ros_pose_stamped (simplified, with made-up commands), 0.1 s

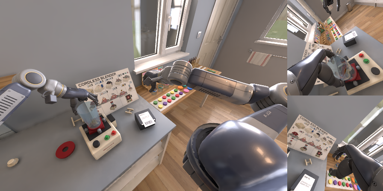R 483 -323 331, 33 -2 -94, 94 -10 33, 38, tips 15 20 124, 24 74 126, 6 74 125, -10 40 66, -22 39 60. L 579 1 262, 0 0 -100, -17 99 0, 85, tips 15 4 124, 24 -97 125, 6 -97 125, -10 -41 57, -22 -41 52. Base. Head -33 39. Camera 106 -48 653, 65 -42 -64, -54 -84 0
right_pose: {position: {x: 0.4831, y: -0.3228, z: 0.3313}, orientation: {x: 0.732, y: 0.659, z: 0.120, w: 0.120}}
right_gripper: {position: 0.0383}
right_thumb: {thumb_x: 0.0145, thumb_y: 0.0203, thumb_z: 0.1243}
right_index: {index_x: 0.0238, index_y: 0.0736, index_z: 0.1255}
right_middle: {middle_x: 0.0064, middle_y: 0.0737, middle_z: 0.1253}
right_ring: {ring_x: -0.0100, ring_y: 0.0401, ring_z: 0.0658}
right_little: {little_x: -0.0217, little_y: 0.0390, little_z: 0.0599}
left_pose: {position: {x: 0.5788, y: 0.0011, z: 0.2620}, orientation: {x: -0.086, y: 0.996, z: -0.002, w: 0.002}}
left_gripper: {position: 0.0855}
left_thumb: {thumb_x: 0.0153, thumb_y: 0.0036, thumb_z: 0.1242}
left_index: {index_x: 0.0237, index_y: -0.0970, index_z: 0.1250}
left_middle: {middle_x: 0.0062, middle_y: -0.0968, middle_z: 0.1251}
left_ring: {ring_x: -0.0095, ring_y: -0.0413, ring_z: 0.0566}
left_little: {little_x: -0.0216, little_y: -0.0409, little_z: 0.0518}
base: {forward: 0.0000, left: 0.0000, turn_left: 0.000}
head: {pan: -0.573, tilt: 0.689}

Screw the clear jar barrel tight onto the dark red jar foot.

right_pose: {position: {x: 0.4829, y: -0.3227, z: 0.3314}, orientation: {x: 0.732, y: 0.659, z: 0.120, w: 0.120}}
right_gripper: {position: 0.0382}
right_thumb: {thumb_x: 0.0147, thumb_y: 0.0204, thumb_z: 0.1243}
right_index: {index_x: 0.0238, index_y: 0.0741, index_z: 0.1252}
right_middle: {middle_x: 0.0064, middle_y: 0.0739, middle_z: 0.1251}
right_ring: {ring_x: -0.0100, ring_y: 0.0400, ring_z: 0.0659}
right_little: {little_x: -0.0215, little_y: 0.0390, little_z: 0.0600}
left_pose: {position: {x: 0.5786, y: 0.0009, z: 0.2627}, orientation: {x: -0.025, y: 1.000, z: -0.002, w: 0.001}}
left_gripper: {position: 0.0709}
left_thumb: {thumb_x: 0.0151, thumb_y: -0.0089, thumb_z: 0.1255}
left_index: {index_x: 0.0235, index_y: -0.0896, index_z: 0.1259}
left_middle: {middle_x: 0.0067, middle_y: -0.0908, middle_z: 0.1252}
left_ring: {ring_x: -0.0105, ring_y: -0.0422, ring_z: 0.0557}
left_little: {little_x: -0.0215, little_y: -0.0414, little_z: 0.0513}
base: {forward: 0.0001, left: -0.0001, turn_left: 0.000}
